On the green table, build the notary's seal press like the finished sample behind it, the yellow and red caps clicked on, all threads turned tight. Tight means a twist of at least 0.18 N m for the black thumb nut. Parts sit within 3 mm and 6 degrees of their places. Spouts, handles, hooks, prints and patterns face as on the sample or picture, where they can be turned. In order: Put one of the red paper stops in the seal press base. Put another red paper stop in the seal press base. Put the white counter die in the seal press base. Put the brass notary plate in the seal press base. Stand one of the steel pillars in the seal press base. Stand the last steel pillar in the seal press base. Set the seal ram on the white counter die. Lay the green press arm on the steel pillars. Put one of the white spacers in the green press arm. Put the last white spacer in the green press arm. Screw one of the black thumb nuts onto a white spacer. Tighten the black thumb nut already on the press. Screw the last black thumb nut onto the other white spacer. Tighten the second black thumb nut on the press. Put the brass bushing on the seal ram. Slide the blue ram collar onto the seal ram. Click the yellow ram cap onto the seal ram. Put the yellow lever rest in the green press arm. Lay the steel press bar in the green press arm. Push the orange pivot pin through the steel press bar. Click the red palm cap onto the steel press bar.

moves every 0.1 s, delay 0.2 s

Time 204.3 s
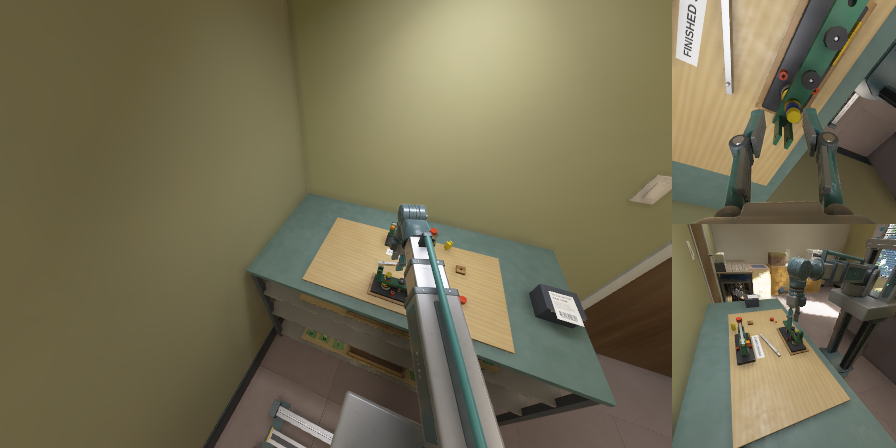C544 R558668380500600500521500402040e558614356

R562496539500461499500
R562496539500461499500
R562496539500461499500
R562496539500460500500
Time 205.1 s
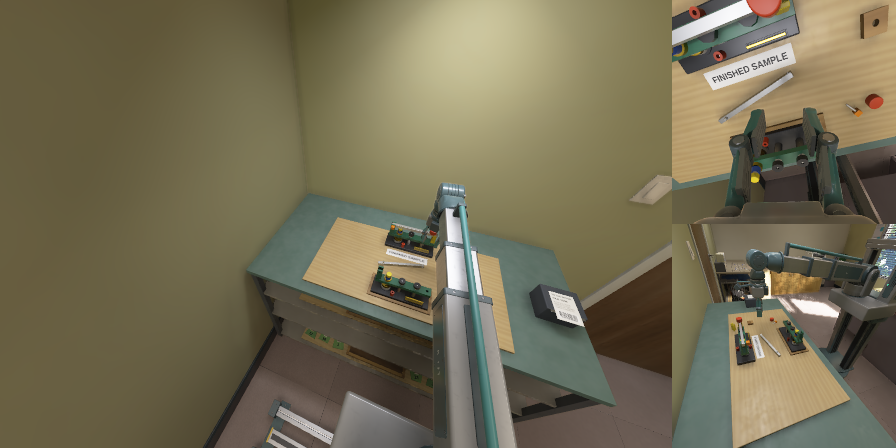C544 R596665404500600500586500450040e591611382

R557503536501464499500
R551513532500468500500
R543528527500472500500
R537541523500476500500
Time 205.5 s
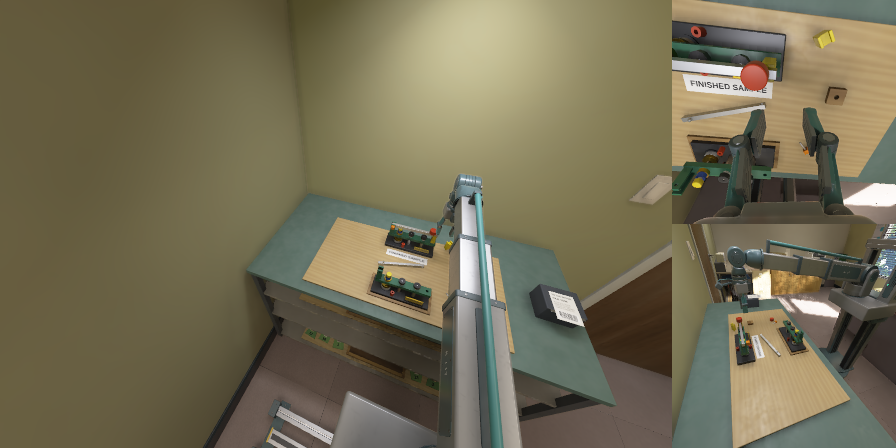C544 R614665416500600500599500487040e607611394

R531548520500480500500
R526546516500484499500
R519537512500488499500
R512525508501492499500
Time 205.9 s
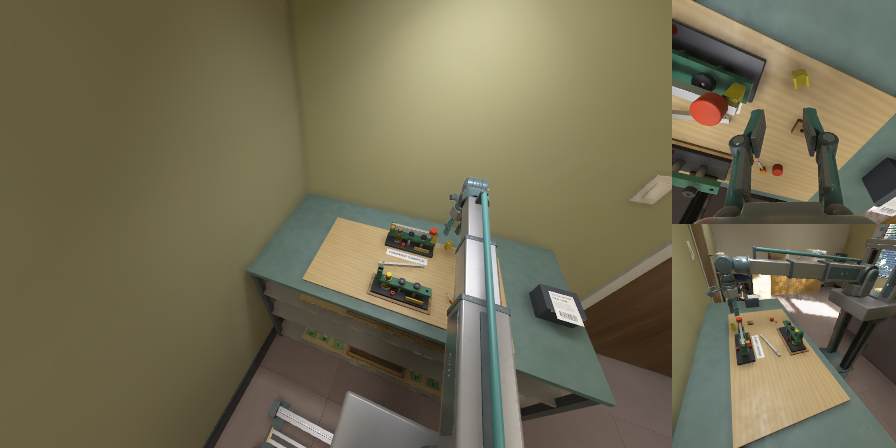C544 R625677423500600500599500513040e617623401

hold
hold
hold
hold
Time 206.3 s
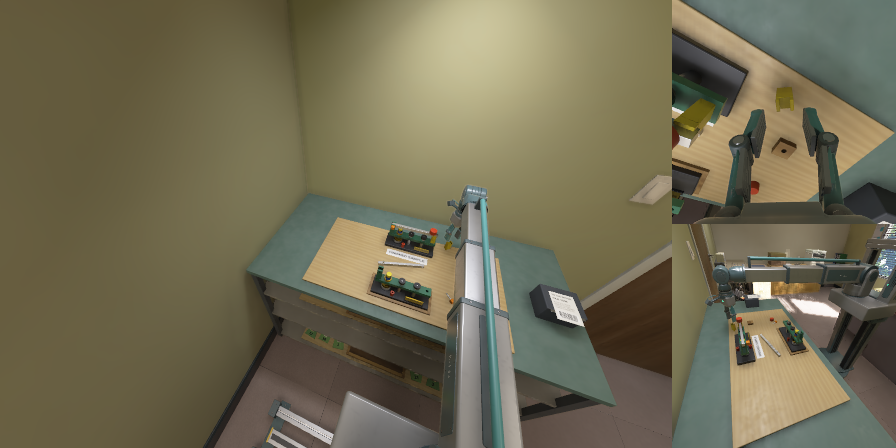C544 R629685426500600500598500522040e619628403

hold
R500504500
R500509500499499500500
R500517500
R500524500500498500500
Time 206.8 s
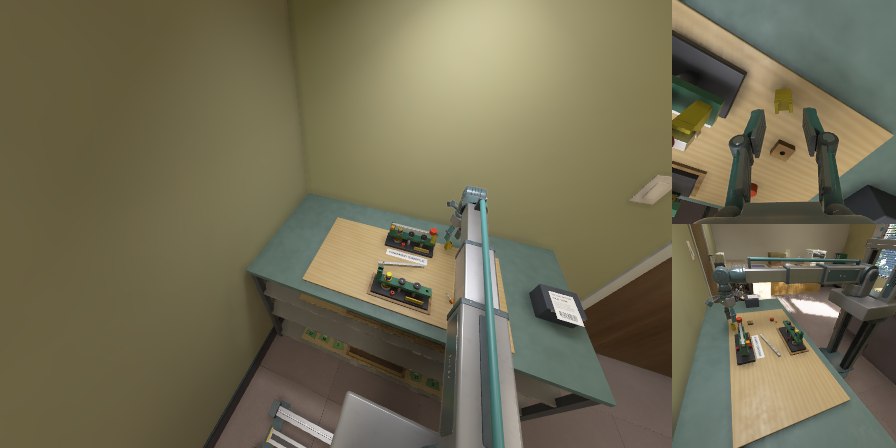C544 R630686426501600500598499522040e619629403

R500526500
R500526500
R500521500
R500515500
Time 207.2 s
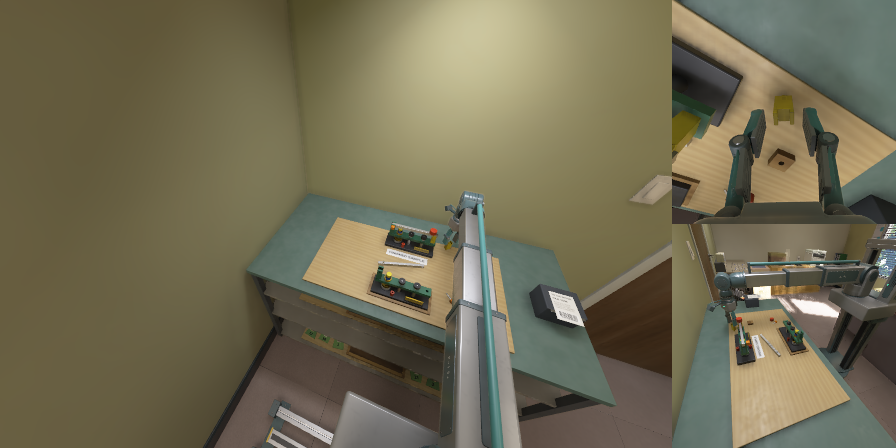C544 R630693426501600500597499524040e619635403

R500509500
hold
hold
R500501500500500500460
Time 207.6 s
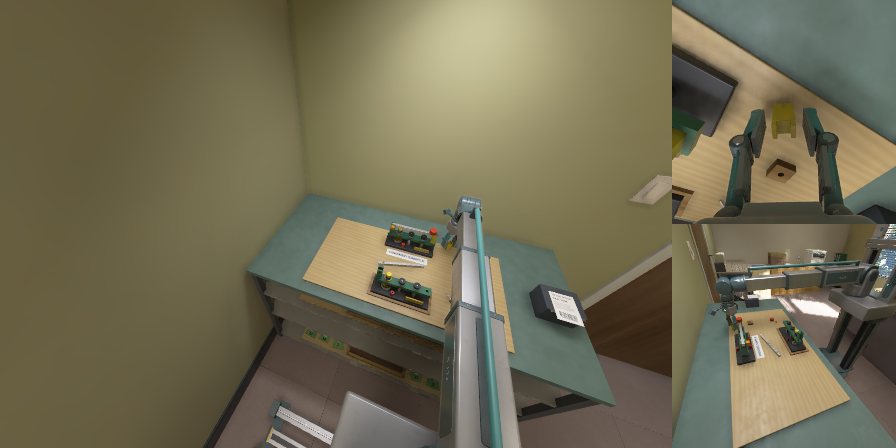C544 R630697426501600500597499524040e619639403

R500500500
hold
hold
hold
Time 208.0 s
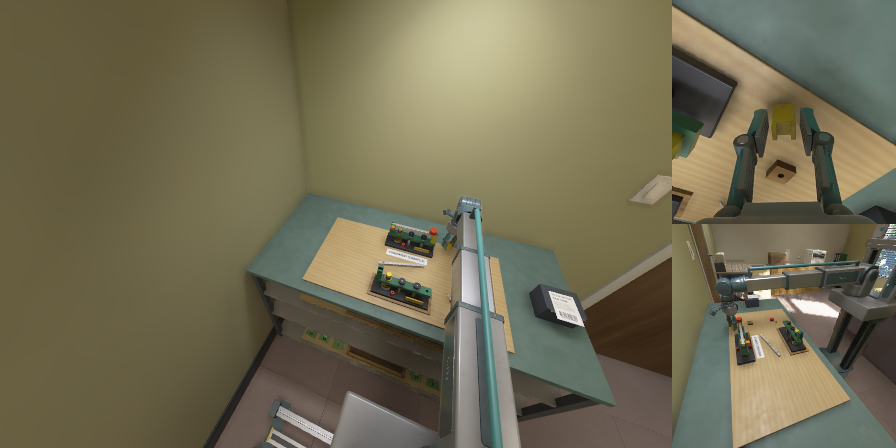C544 R630697426501600500597499524022e619639403

hold
hold
hold
R499494499
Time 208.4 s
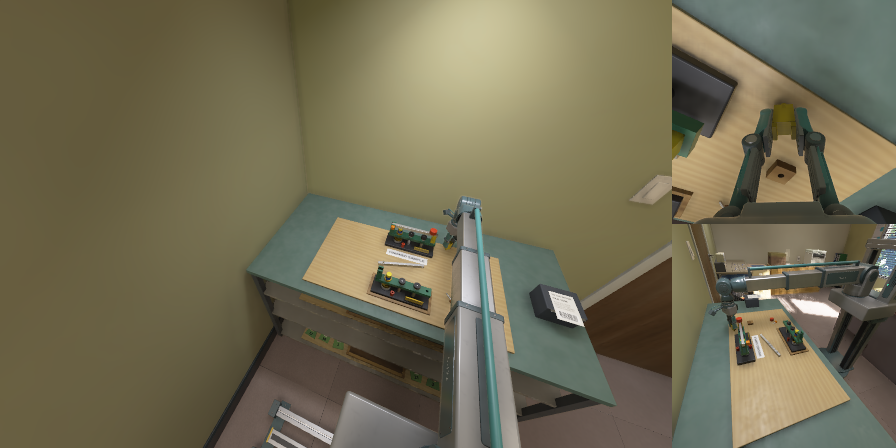C544 R630697426501600500597499524021e619639403

R498488498500499500500
R493481491500496500500
R488477483499492500500
R478477469500487500500
R470479458500483500500
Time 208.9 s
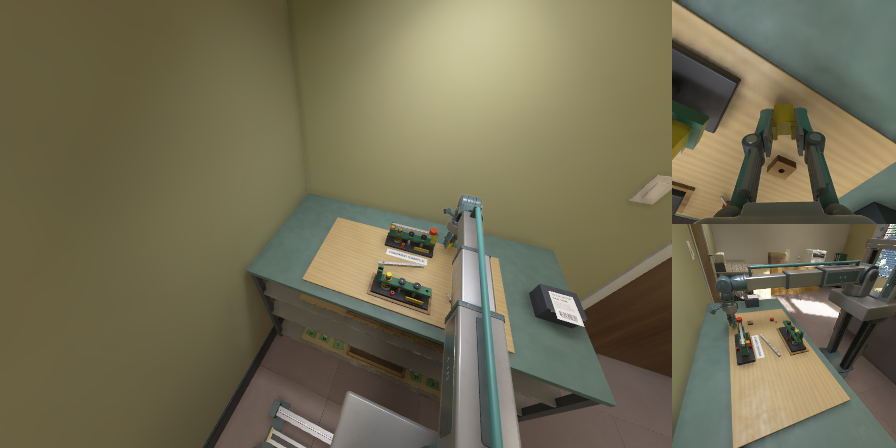C544 R629694425501600500597499526021e618635401

R464482449500479500500
R461484445499477500500
R460485444499476500500
R460485443499476501500
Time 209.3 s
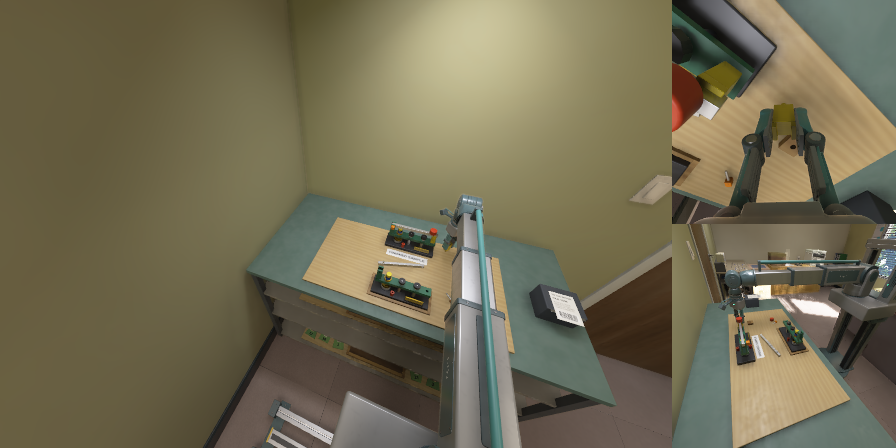C544 R620687412501600500590499543021e608629387

R460484443500476501500
R459484443500476501500
R459485443500476500500
R459485443500476500500
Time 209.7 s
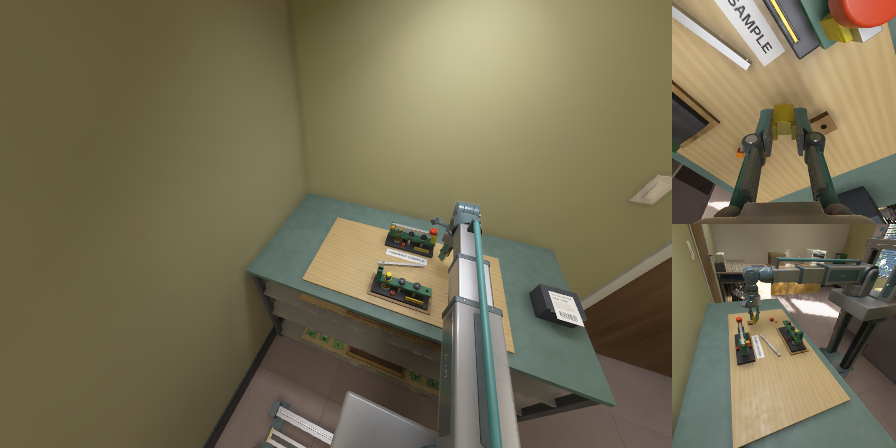C544 R607682395500600500576500565021e597625369

R460485443500476500500
R460486443499476500500
R462491446499477500500
R466496452499479500500
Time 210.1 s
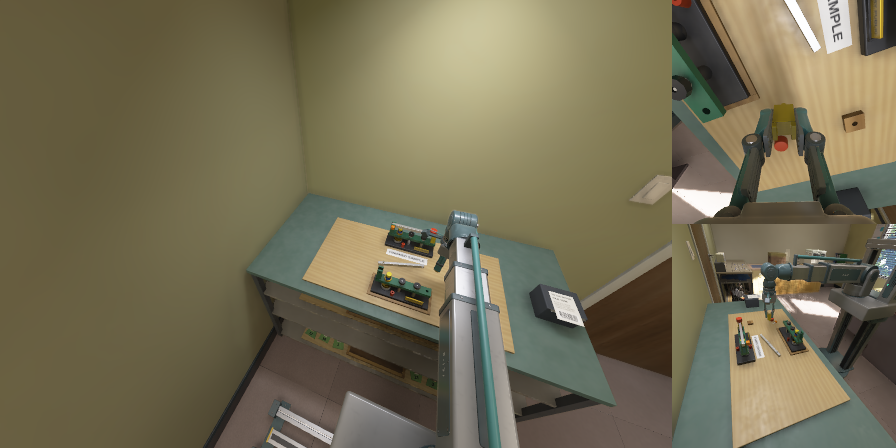C544 R595678377500600501557499582021e585621351

R474502463500484500500
R482506475500489501500
R490507486
hold
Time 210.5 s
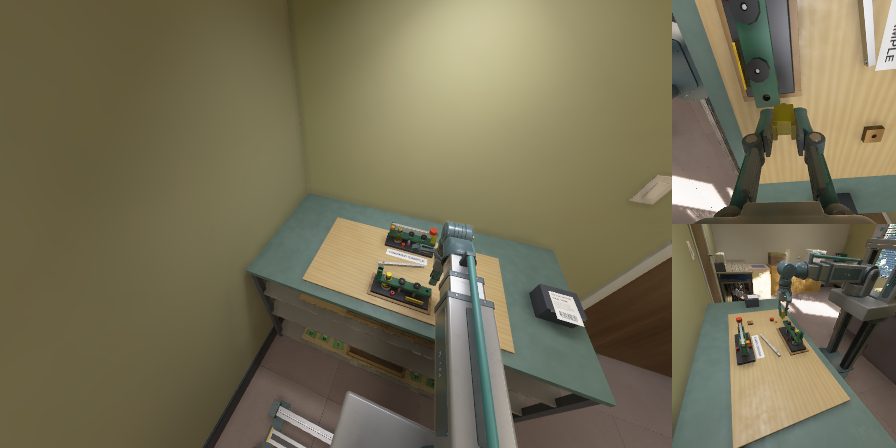C544 R585677362501600500539500592021e577621337

hold
hold
hold
hold
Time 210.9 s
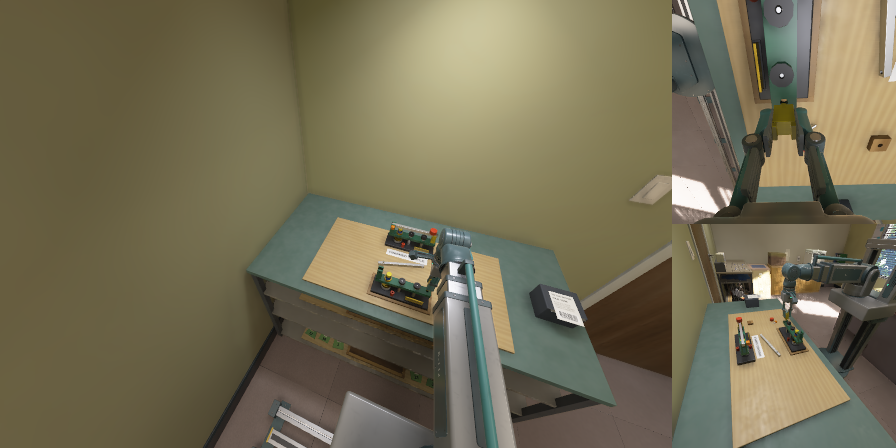C544 R583678360500600500535500594021e576622336

hold
R500503500
R500506500
R500509500
R500511500
R500511500
R500511500
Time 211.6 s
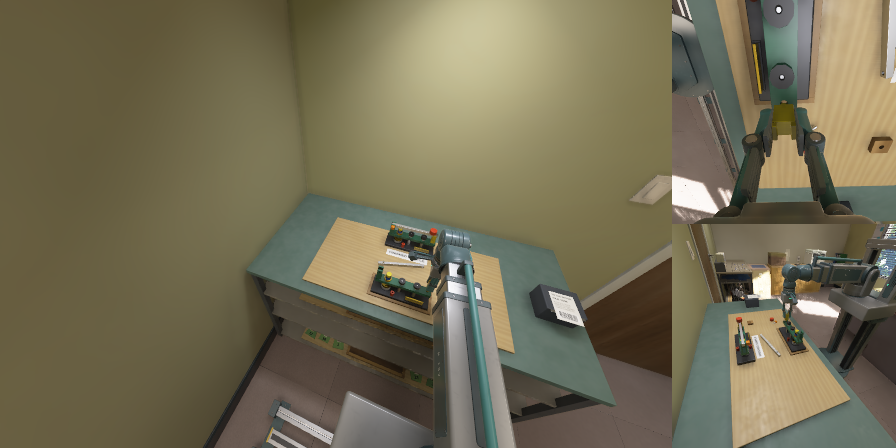C544 R583680360500600500535500594021e576624336

hold
hold
hold
hold
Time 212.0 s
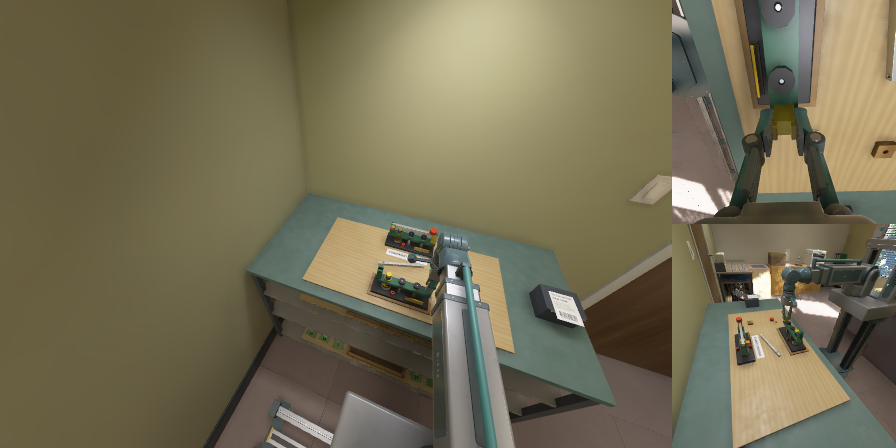C544 R583683360500600500535500594021e576626336

R500501500500500500511
hold
hold
hold
hold
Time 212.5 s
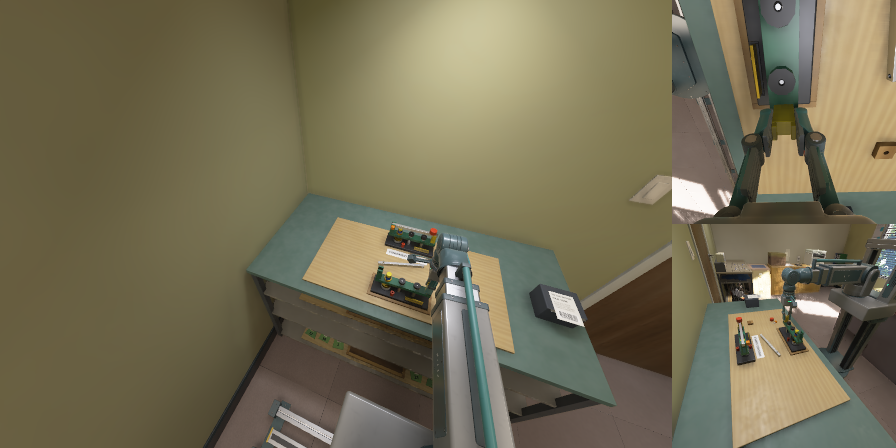C544 R583683360500600500535500594030e576626336

hold
R500499500
R500493500
R500486500500500500497
R500475502
R499467505500499500500
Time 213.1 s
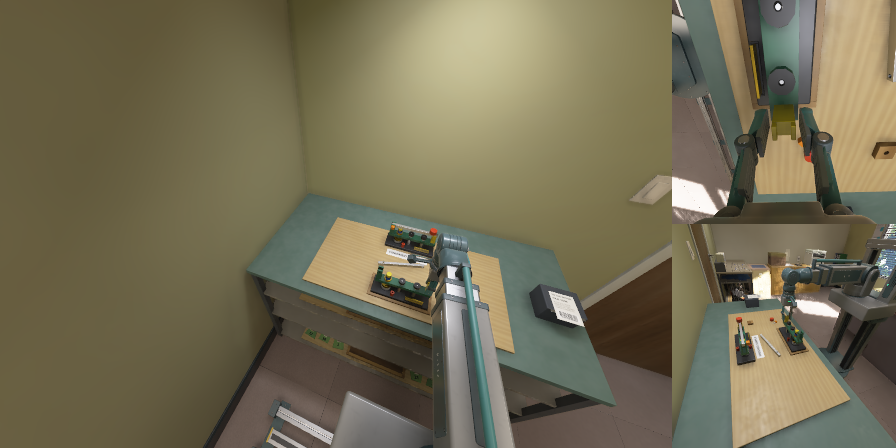C544 R583682360500600500535500594032e576625336

R495469515500497500500
R492477526500495500500
R487491540500492500500
R485504550500490500500
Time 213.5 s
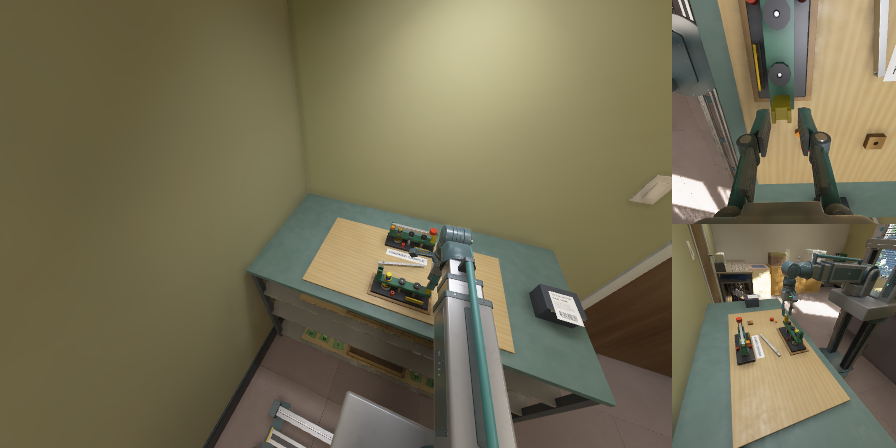C544 R582673362500600500534500594029e575618339

R483519555500489500500
R482531556500489500500
R483539555500490500500
R483543553500490500500
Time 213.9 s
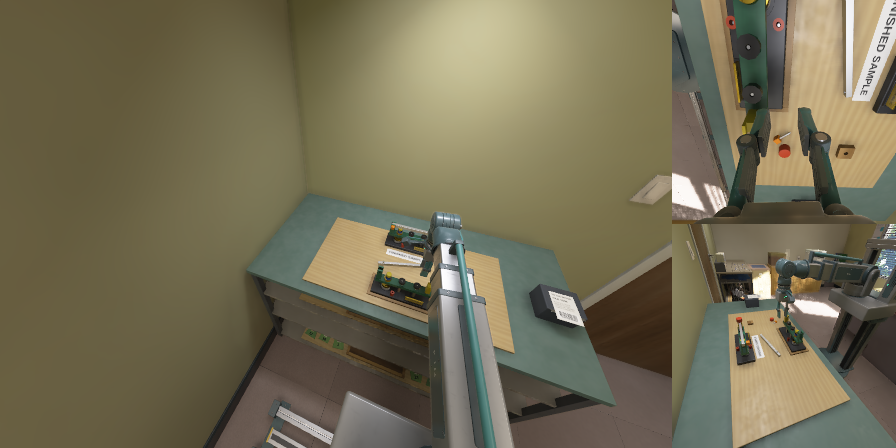C544 R578675377500600500524500597029e572620355

R484542551500491500500
R485539546501491500500
R488531537501493500500
R492523526501495500500
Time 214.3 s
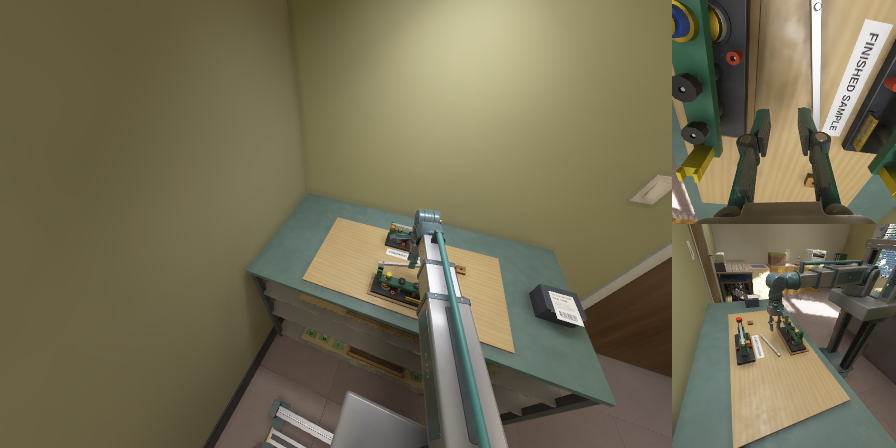C544 R572688393500600499514500599029e568631371

R495513515
hold
hold
hold
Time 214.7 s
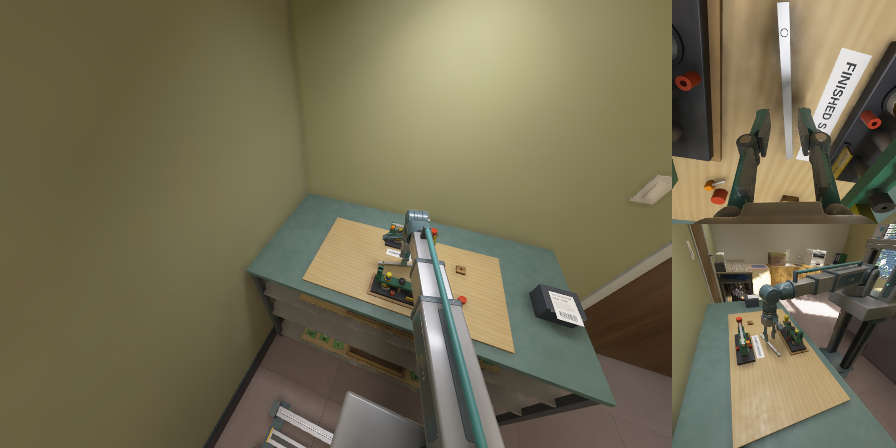C544 R570695402500600500509500600029e566636377

hold
R500505500
R500510501
R499518501
R499523501
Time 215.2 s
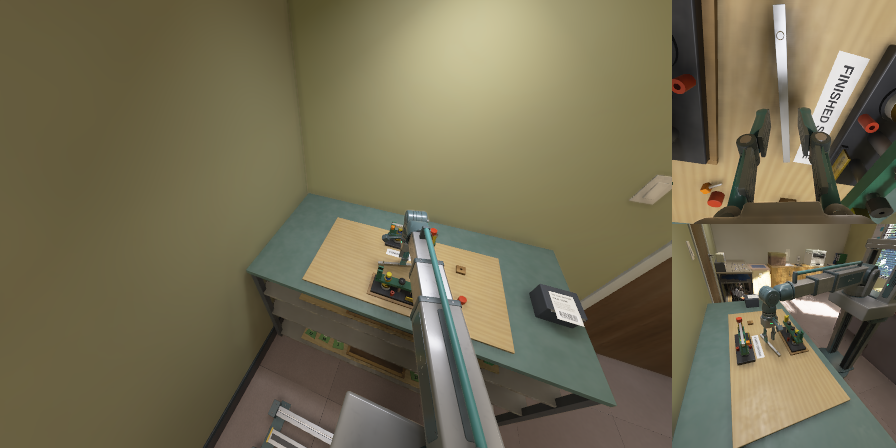C544 R570696402500600500508500600029e566637377

R499522500
R500518500
R500511500
hold
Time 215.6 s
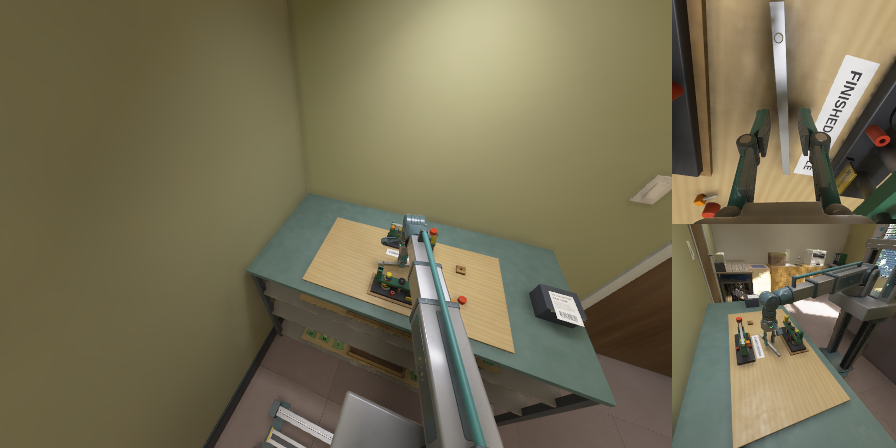C544 R569702402500600500509500600029e566643377

hold
R500501500500500500471
hold
hold
